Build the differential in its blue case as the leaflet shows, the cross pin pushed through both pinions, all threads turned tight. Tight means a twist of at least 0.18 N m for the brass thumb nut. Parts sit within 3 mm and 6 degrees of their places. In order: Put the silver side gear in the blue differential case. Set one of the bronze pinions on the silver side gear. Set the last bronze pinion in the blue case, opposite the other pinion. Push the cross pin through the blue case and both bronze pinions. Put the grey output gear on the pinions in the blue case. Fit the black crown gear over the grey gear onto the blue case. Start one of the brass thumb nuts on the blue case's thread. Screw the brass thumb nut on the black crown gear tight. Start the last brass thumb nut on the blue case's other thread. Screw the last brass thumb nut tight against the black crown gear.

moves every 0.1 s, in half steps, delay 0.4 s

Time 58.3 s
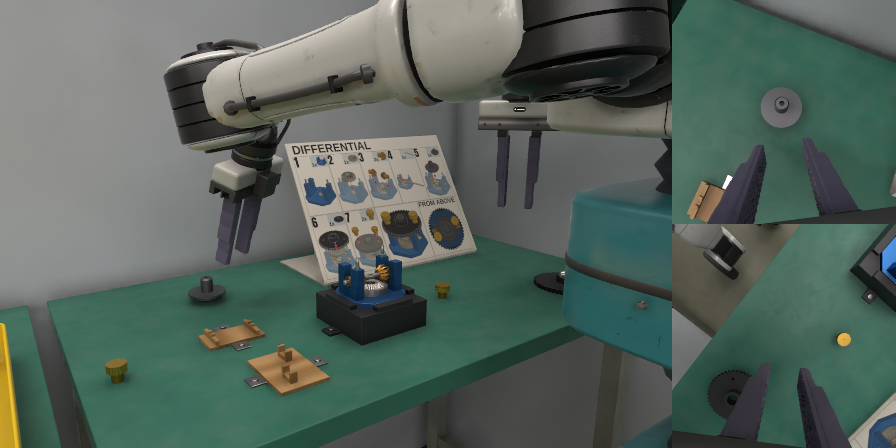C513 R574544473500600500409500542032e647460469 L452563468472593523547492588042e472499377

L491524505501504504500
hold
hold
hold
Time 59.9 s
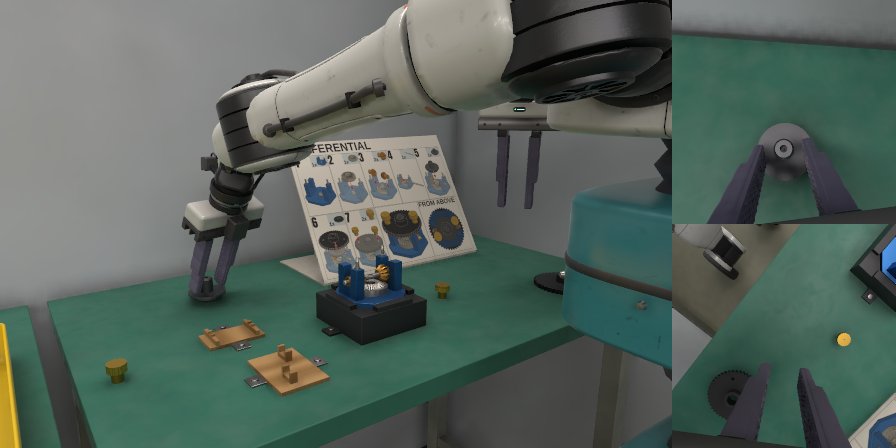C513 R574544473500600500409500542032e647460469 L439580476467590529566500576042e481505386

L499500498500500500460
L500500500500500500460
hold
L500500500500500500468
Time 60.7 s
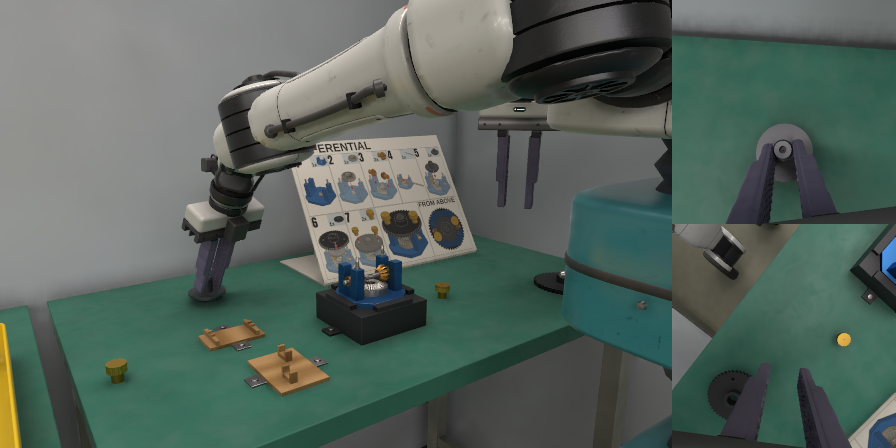C513 R574544473500600500409500542032e647460469 L439580476467590529566500575021e482505386

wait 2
L506482498
L517464494500502500500
L538444488501506502500
L561436475500506500500
L578434468500508500500
L585436466500510500500
L587440463499510498500
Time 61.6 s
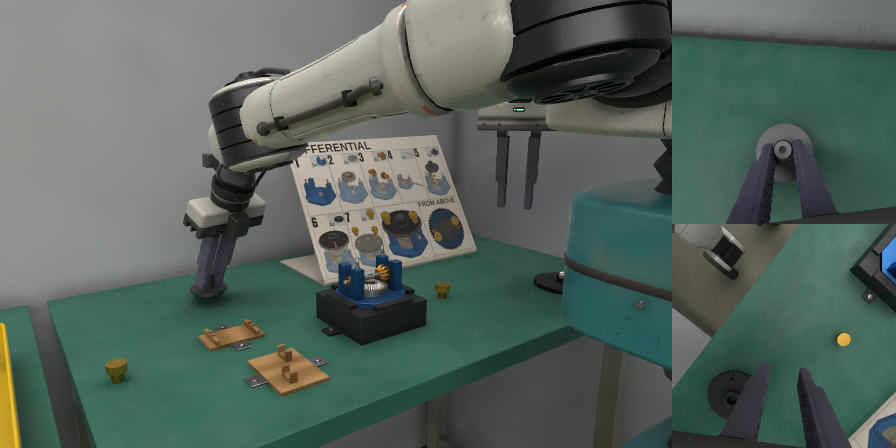C513 R574544473500600500409500542032e647460469 L440577476467590529566500575021e479504384

L587440465499508498500
L589438464499508498500
L591440464499510498500
L591446464500510500500
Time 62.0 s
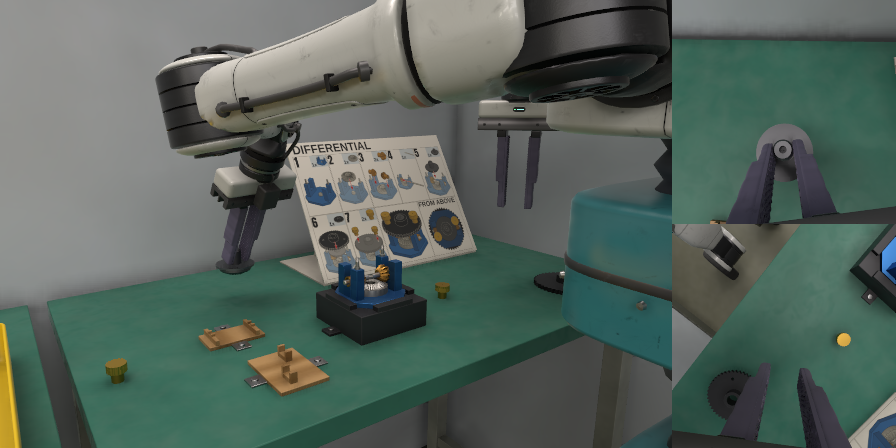C513 R574544473500600500409500542032e647460469 L456564469468590531571500571021e470499374

L593456463500510500500
L597472461500510500500e504482509
L602486459499508498500
L604494459499508498500
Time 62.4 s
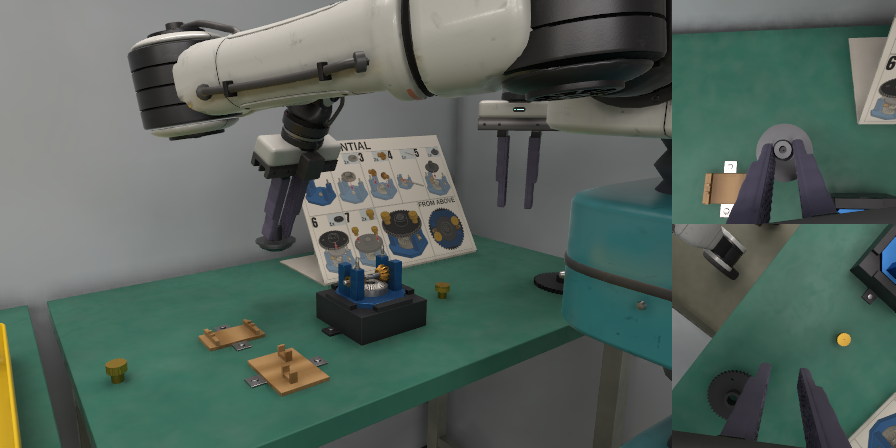C513 R574544473500600500409500542032e647460469 L475551461471590533575500566021e467495370

L598496461500510500500
L582498467500508500500
L559498476499506498500
L532498488
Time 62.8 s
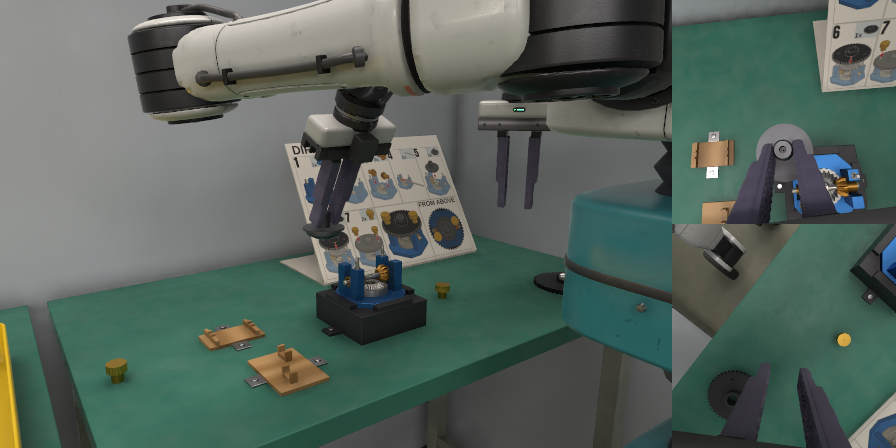C513 R574544473500600500409500542032e647461469 L496545453473590535580500561021e467492371

L511498496
hold
hold
L495504508
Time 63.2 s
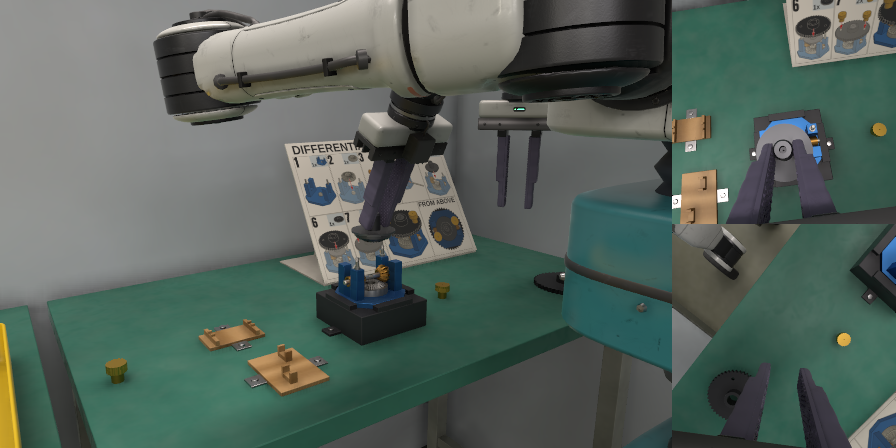C513 R574544473500600500409500542032e647461469 L513545446476590536583500556021e470492376

L489510517501500502500
L487520522
L487526522
L490532514
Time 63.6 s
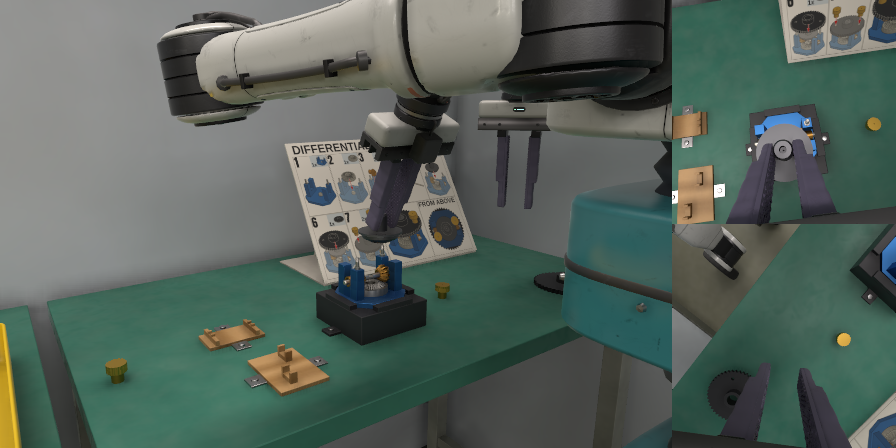C513 R574544473500600500409500542032e647461469 L515545446476590536583500555021e471492377

L496536506
L499534503
L500528500
L500518500
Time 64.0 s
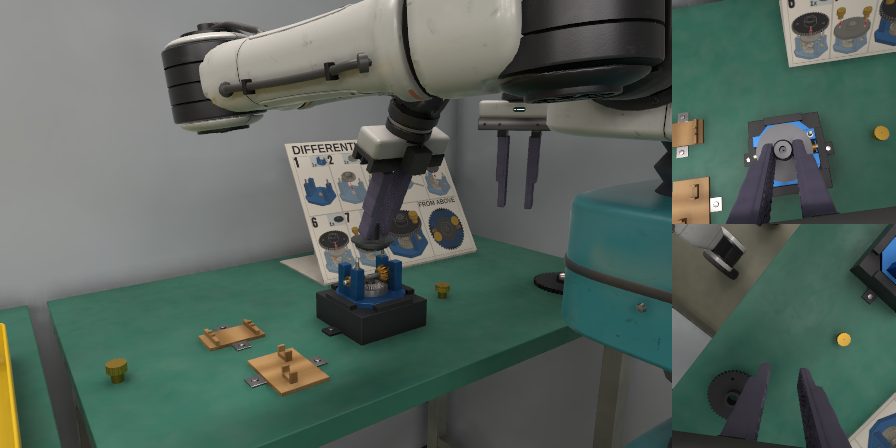C513 R574544473500600500409500542032e647461469 L512550450476590536583500556021e471494377

L500510500
L499504498
hold
hold
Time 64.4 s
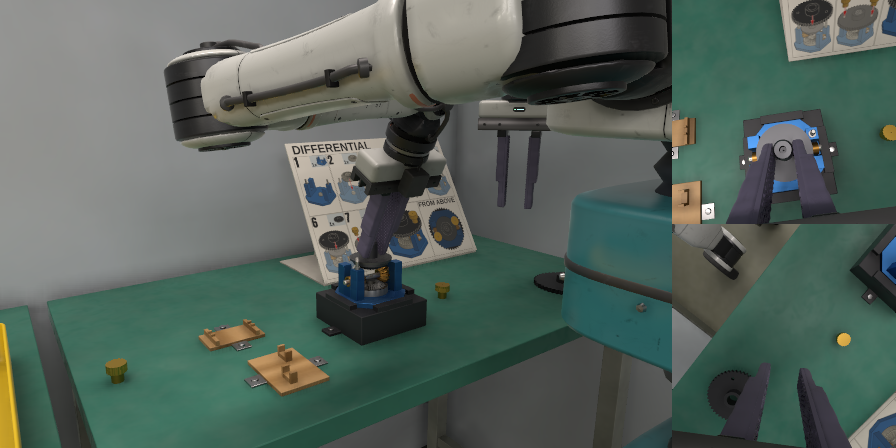C513 R574544473500600500409500542032e647461469 L511558451476590536583500555021e472498377

L500502500500500500513
hold
hold
hold
R503502501498498501524 L500496500
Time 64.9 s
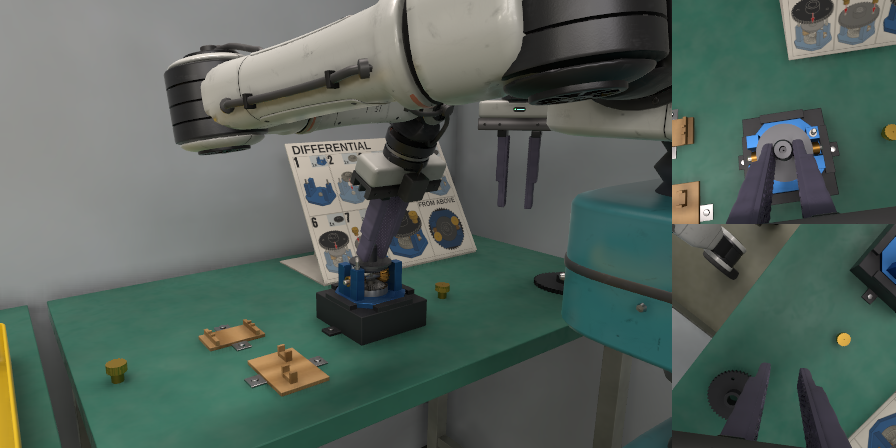C513 R574544473500600500409500542032e647461469 L511558451476590536583500556021e472499376

R514512508496492500500 L500480500
R528526517494488500500 L499464498
R547542527491480499500 L490450495497502499500
R558554536489474500500 L476444488494506500500
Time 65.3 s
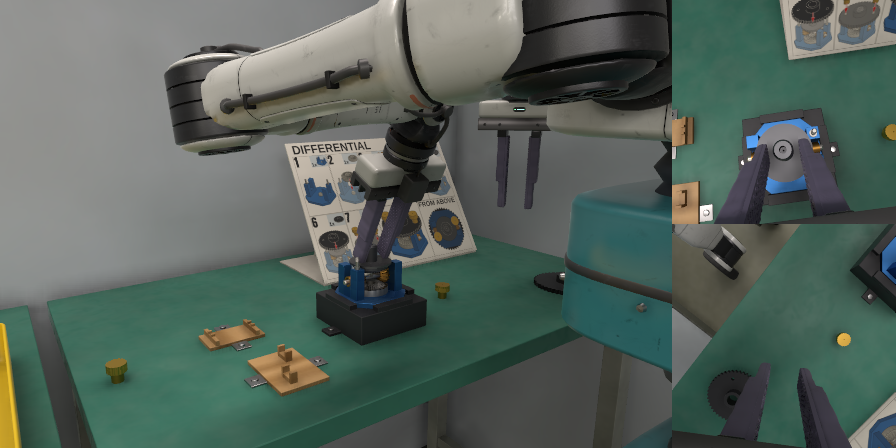C513 R574544473500600500409500542032e647461469 L511559451476590536583500556034e472499376

R564560540487472500500 L453460473487512500500
R567562541486470503500e535534497 L432478462485518499500
R567562541486470503500 L417490455482522498500
R566560539486470503500 L411494450480524497500
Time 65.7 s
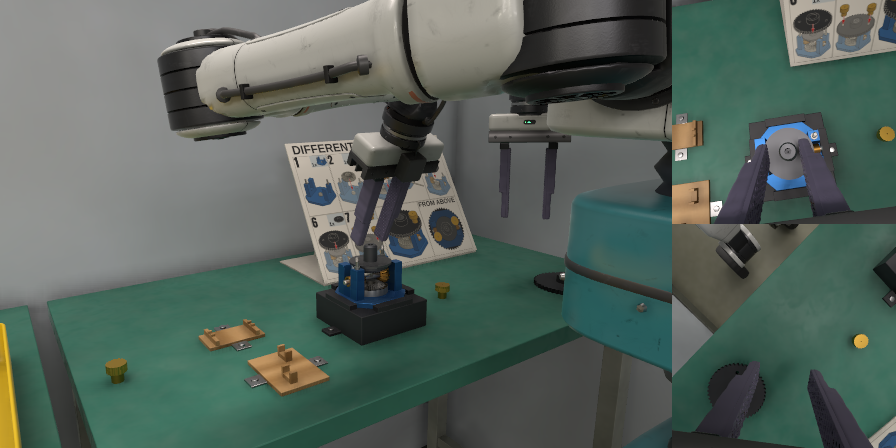C513 R581551477501600494405503530056e652465469 L510550450476590536584500555034e471496376

R563562536488472502500 L409498447480526497500
R556558535489474504500 L410498448481526496500
R541546525493482503500 L408498449481526496500
R525534516496488501500 L410498448481526496500
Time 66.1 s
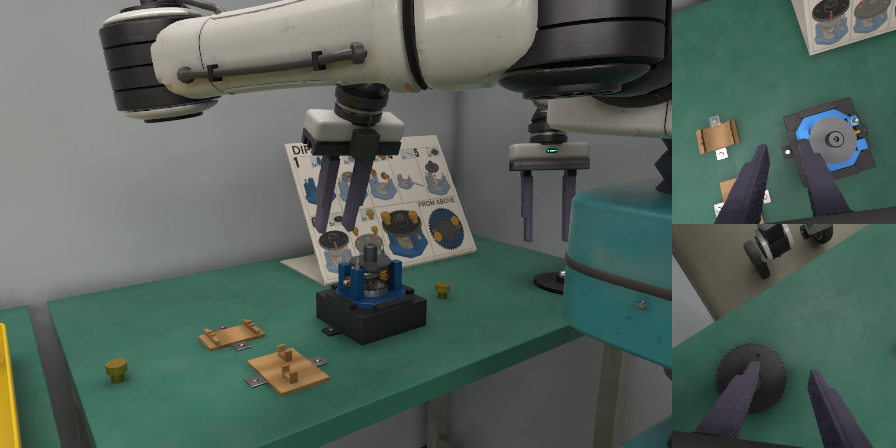C513 R596564487501599484400503509056e660473469 L495545441482594528591506542034e464491365

R512518508 L409496447481526494500
R503506503 L409496447481526494500
L410496448483526494500
R500500500500500500500 L415498451485524495500
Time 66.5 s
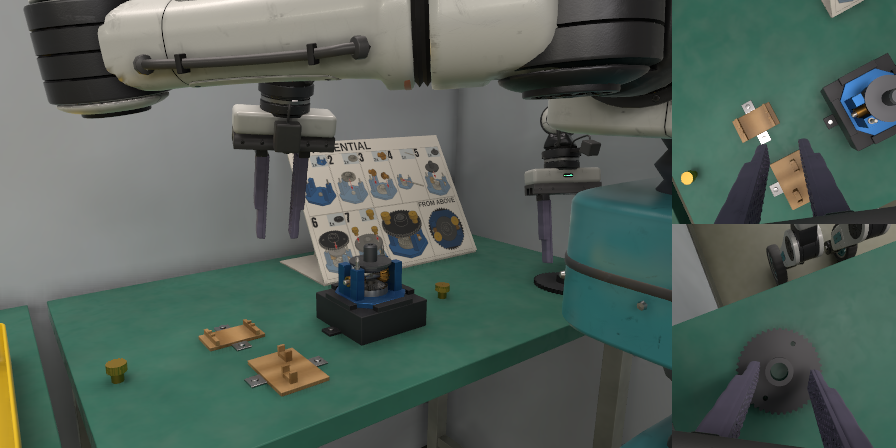C513 R607576493502597476400501492056e662481469 L475545429489598517597507522034e458489349

L431498460488520496500
L451498472492516497500
L474498486495508498500
hold
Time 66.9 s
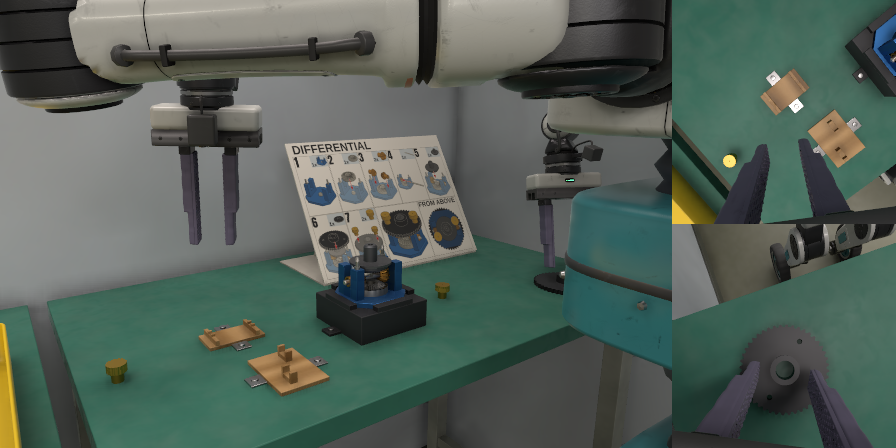C513 R607577494503597476400500490056e661482469 L455544418497600505600503502034e456488340

hold
hold
R499508498
R499516496
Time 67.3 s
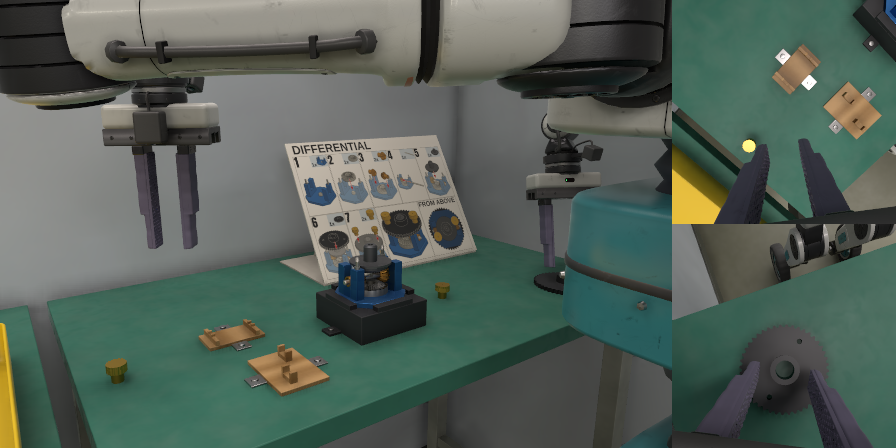C513 R607577494503597476400500490056e661482469 L446543412501600500600499493034e456488338

R499520496
R499522496
R499518498
R501512497
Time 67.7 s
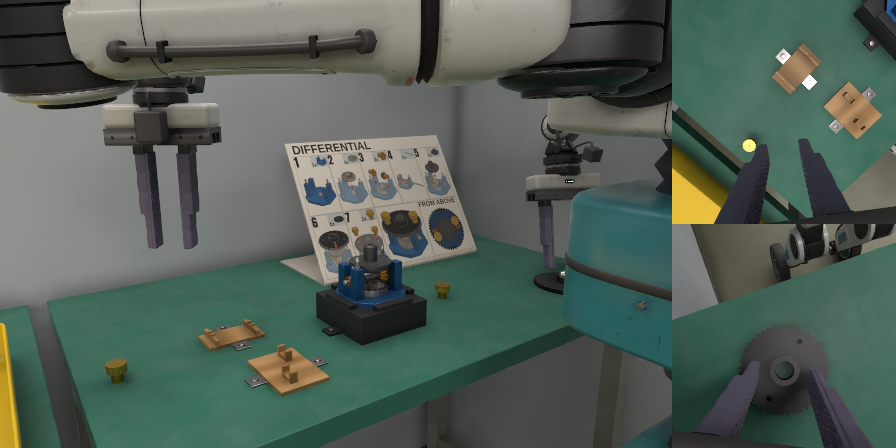C513 R607578494503597476400500490056e661482469 L447544412500600500600500493034e456488339

hold
hold
R500500500
R500500500500500500460
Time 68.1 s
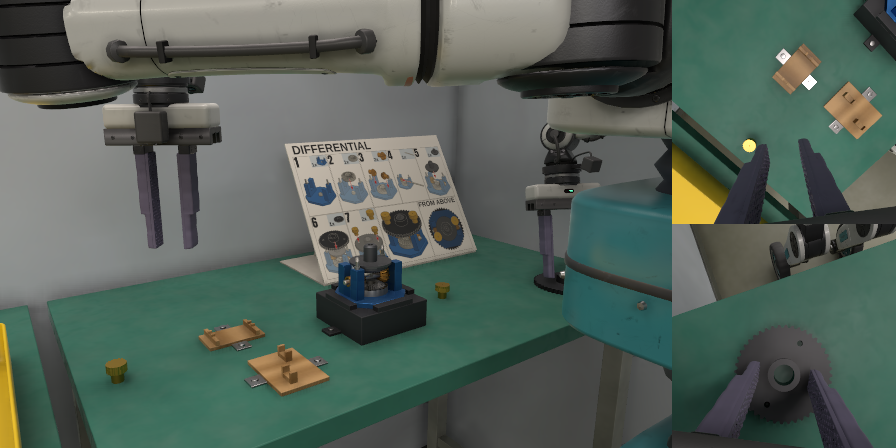C513 R607582493503597476400500490056e660484470 L447544412500600500600500493034e456488339

R500500500500500500460
R500500500500500500460
R498500501500500500460
R500500500500500500466
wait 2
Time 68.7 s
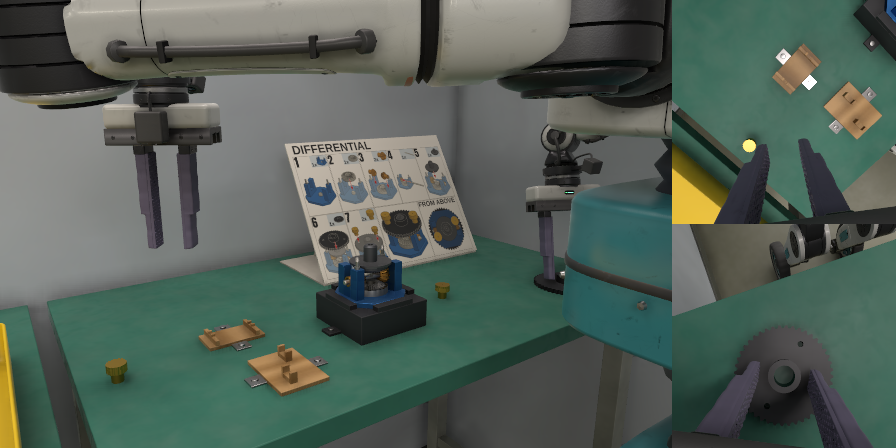C513 R607583493503597476400500490052e660484470 L447544412500600500600500493034e456488339

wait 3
R492486497
R484470491500502500500
R461452483500504500500 L499500498
R443444473500506500500
R425444464500506500500e469470508
R418450458500506500500e459470509 Le502492499
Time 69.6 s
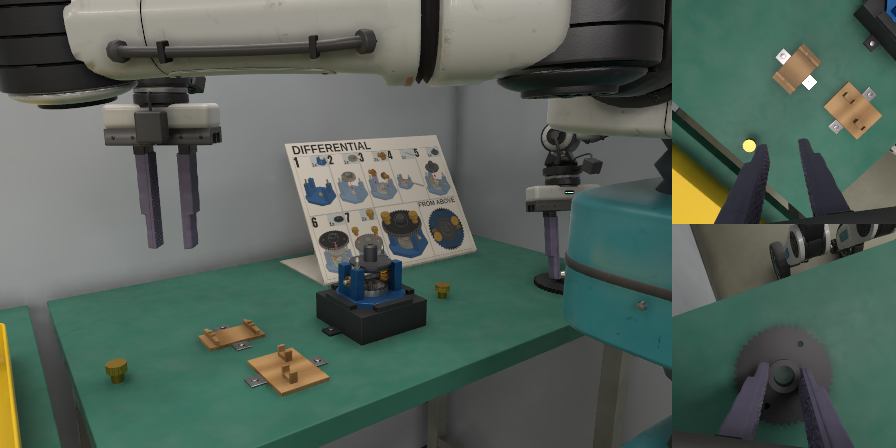C513 R607582492503597476400500490035e660484470 L447544413500600500600500493034e456488339

R415454455500506500500e452474509
R413454456498508501500
R413454456498508501500
R415456457500508500500
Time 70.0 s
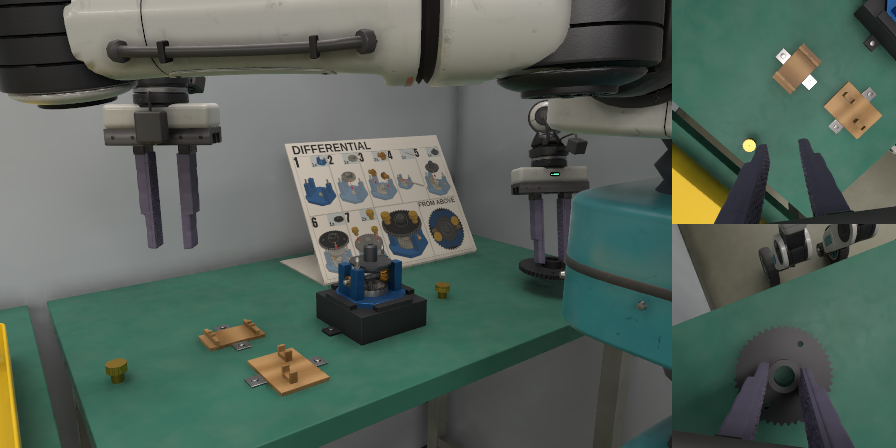C513 R596572487502597476400500494035e657479471 L447544412500600500600500493034e456488339

R415456455501508502500
R415454457501508502500
R415454457500508500500
R414454458500506500500e431476492
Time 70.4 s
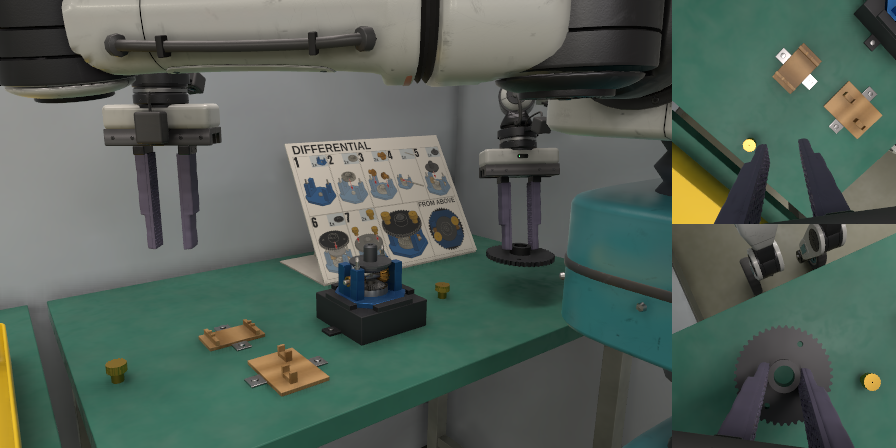C513 R577563477501597476400501500035e645474472 L446544412500600500600500493034e456487338

R413456456498506501500e427476487
R413460456499508503500
R412470454501508502500
R412480454500508500500
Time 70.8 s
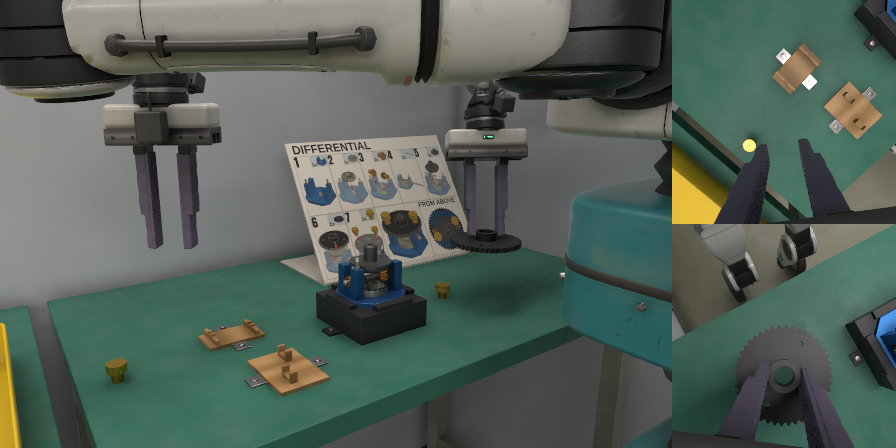C513 R559554467499597477400501506035e631470472 L447544412500600500600500493034e456487338

R410488453500508500500
R408494454500508500500
R410496453501508502500
R415496457499506503500
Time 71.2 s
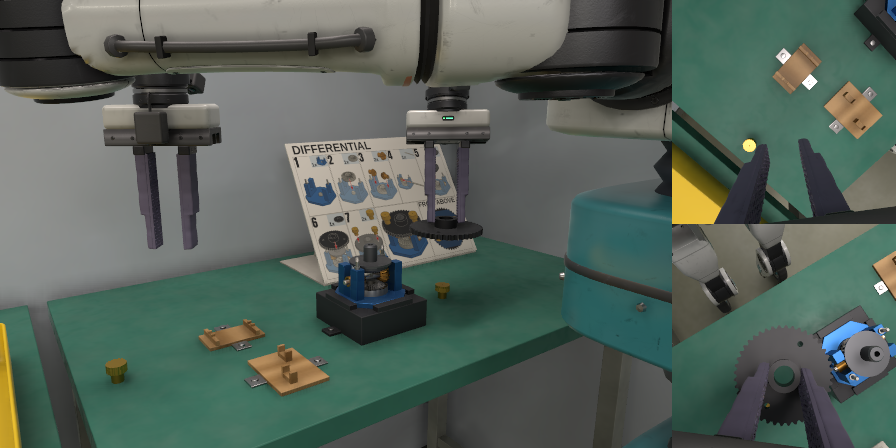C513 R539546457498597476401501512035e615466468 L447544412500600500600500493034e456487338

R434498467499504503500
R455498478501504502500
R479496489
hold
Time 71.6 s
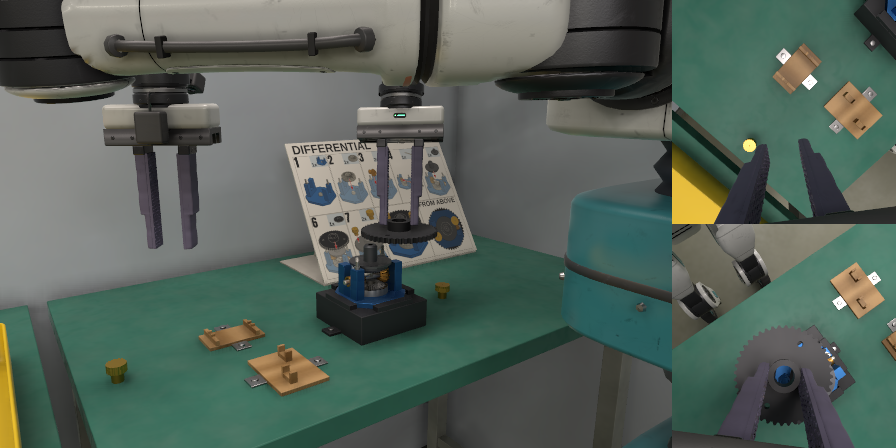C513 R520545446497597476402501517035e596468461 L446544412500600500600500493034e456487338

hold
hold
R504498509
R505502519
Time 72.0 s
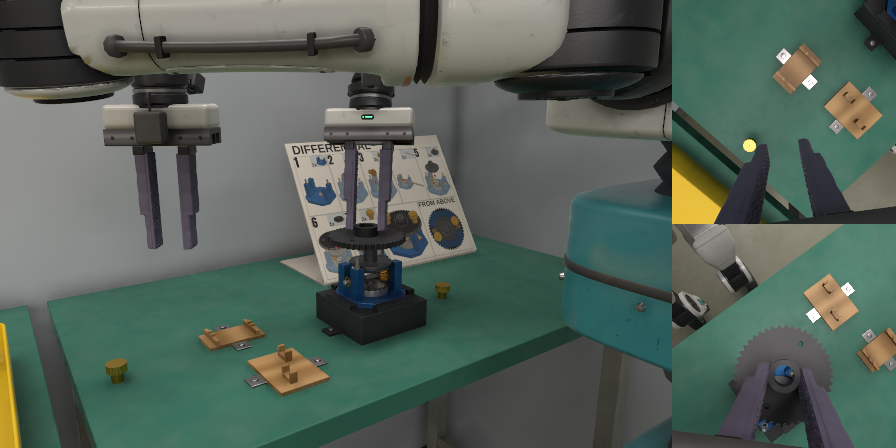C513 R509546441496597477402501520035e586470455 L446544412500600500600500493034e456487338

R508506533
R509506540
R508508538
R508510527
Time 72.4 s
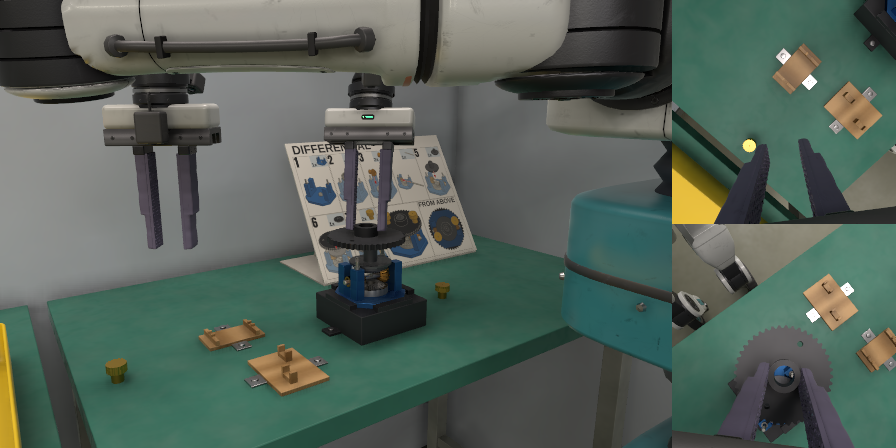C513 R509546441495597477402500520035e587470455 L446544412500600500600500493034e456487338

R506512517
R501514508
R501516502
R500516500
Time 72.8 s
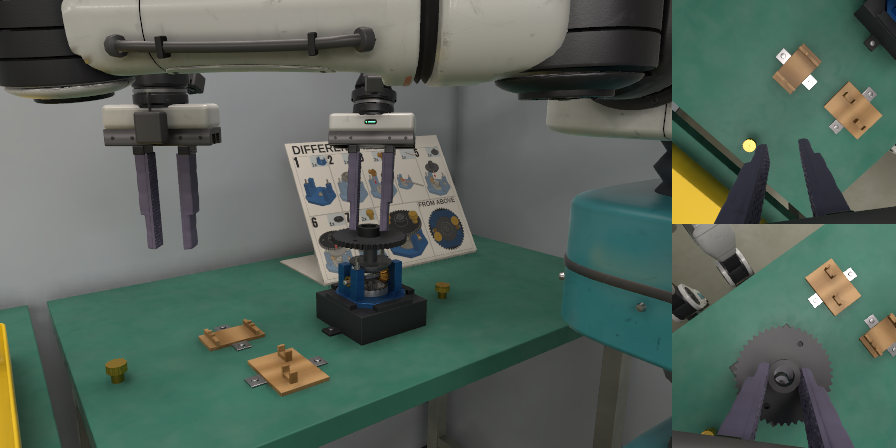C513 R511548449495597476402500520035e588473456 L446544412500600500600500493034e456487338

R500516500
R500514500
R499512498
R501508497
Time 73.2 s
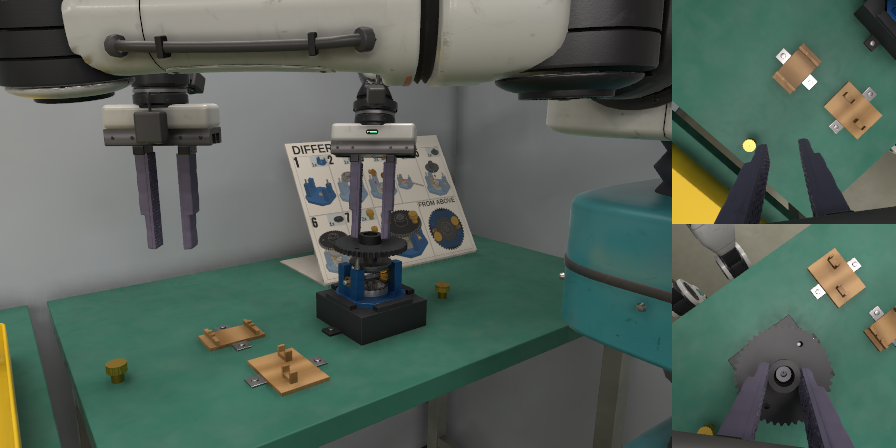C513 R511552451495597477402500520035e588475457 L446544412500600500600500493034e456487338

R502502499
hold
hold
R500502500499500498512
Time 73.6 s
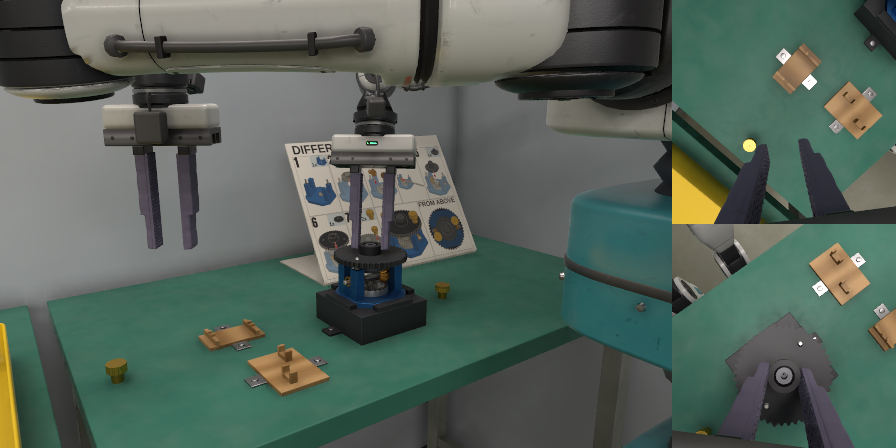C513 R511556451495597477402500520035e588477457 L446544412500600500600500493034e456487338

hold
R500502500500500500500
hold
R502490499
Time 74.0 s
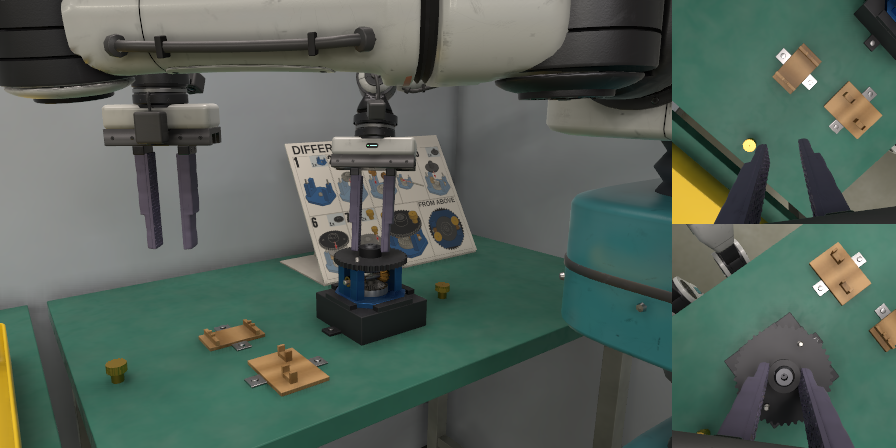C513 R511557451495597476402500520035e588477457 L446544412500600500600500493034e456487338

R502472499
R506458504501496502500
R512452510503490501500
R523462517503482503497
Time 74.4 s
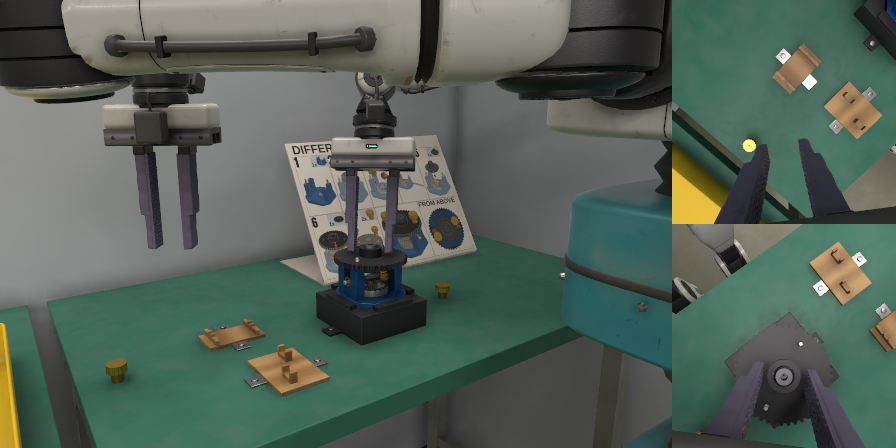C513 R511557451496597476402501520047e587478457 L447544412500600500600500493034e456487338

R533480524506472504500
R542494531507468506500
R544500532507466506500
R544500532508464505500
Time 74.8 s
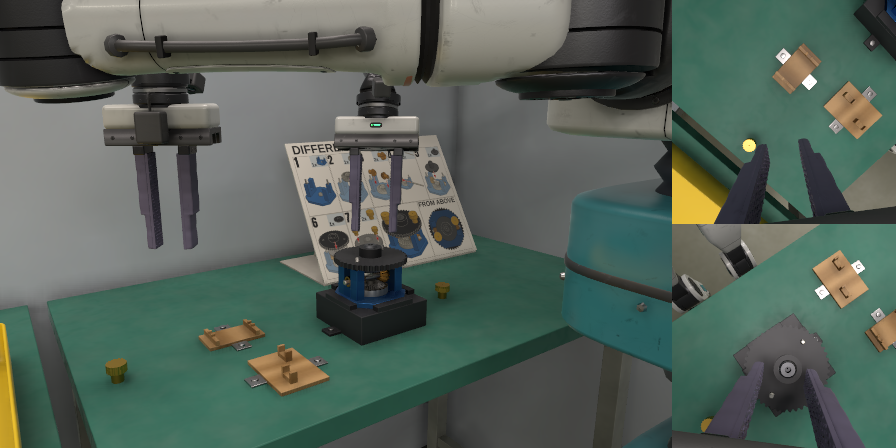C513 R513548453496597477401499515047e589473458 L447544412500600500600500493034e456487338

R544500532508464503500e536490516
R542504531508464503500e535490514
R541510529508464503500
R538518526508466503500
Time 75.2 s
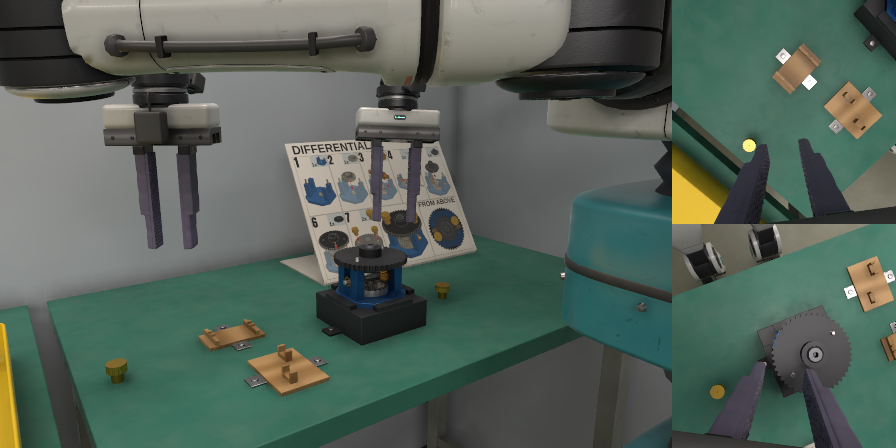C513 R522547459496598481401494490044e598471462 L447544412500600500600500493034e456487338

R531530525507466502500
R527540520507464502500
R524544519507464502500 L500500500
R524546519507464502500
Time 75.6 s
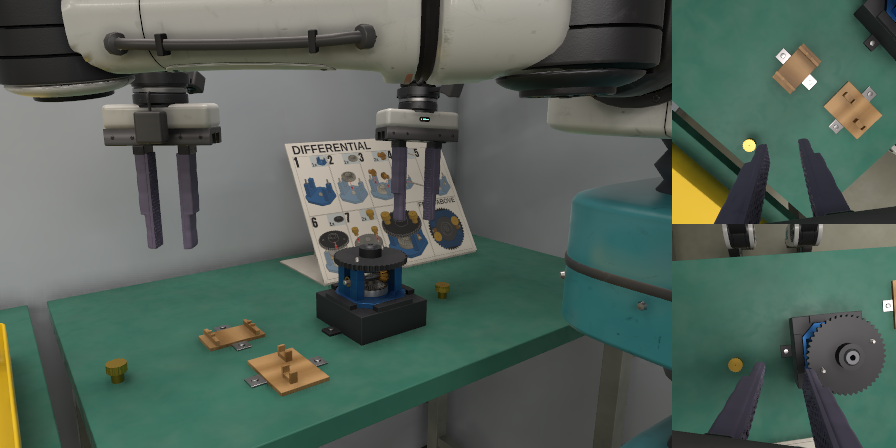C513 R531548466497599487407493463044e606469466 L447544412500600500600500493034e456487338

R524546519507464502500
R524546519507466502500
R523544517506466500500
R523544517506466500500
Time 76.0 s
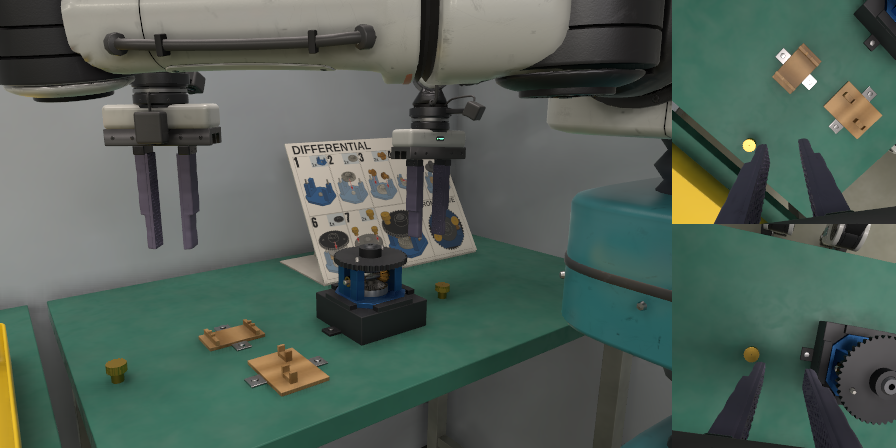C513 R537557471499600492421494439044e610472469 L447544412500600500600500493034e456487338

R522546518506468500500
R518544514506474500500
R512538508504482500500
R506524504502490499500
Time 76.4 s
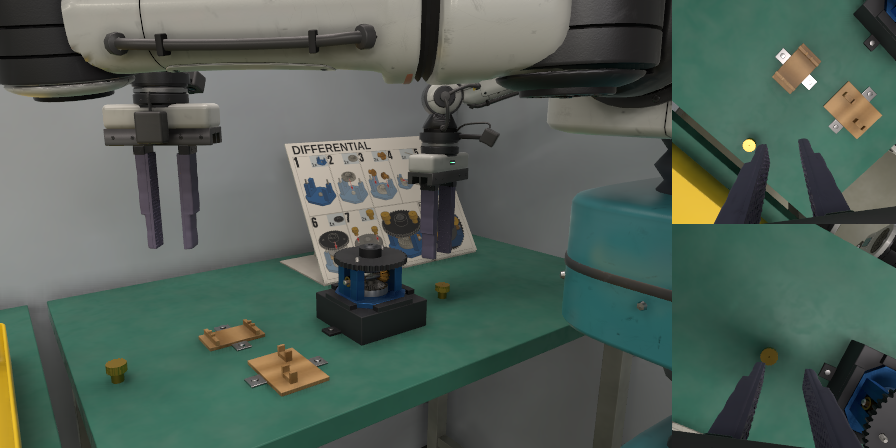C513 R542567475500600496440497420044e614477470 L447544412500600500600500493034e456487338

R501510502
hold
hold
R500508500
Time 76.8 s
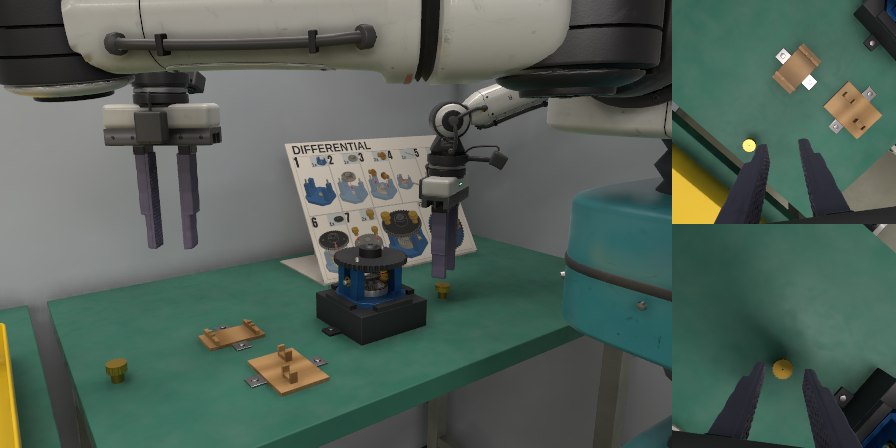C513 R546575477500600500455500411044e616481471 L447544412500600500600500493034e456487338

R500516500
R500522500
R500522500
R500518500
R498512501
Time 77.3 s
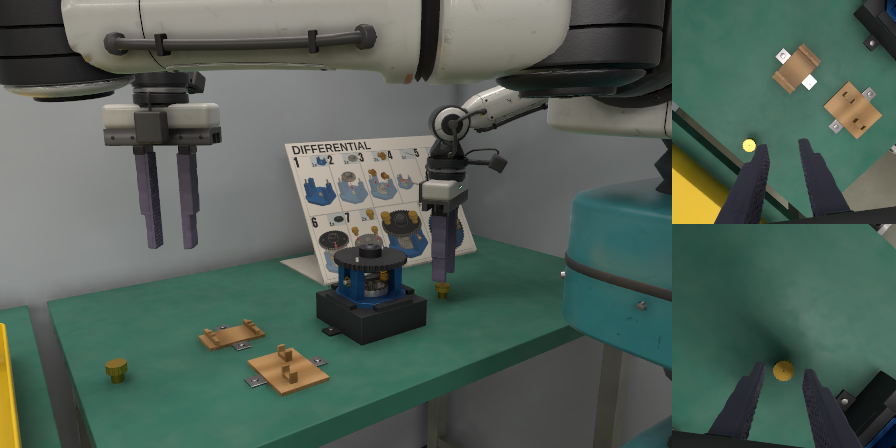C513 R545577478500600500456500410044e615482471 L447544412500600500600500493034e456487338

hold
R500502500
R500502500500500500460
R500500500500500500460
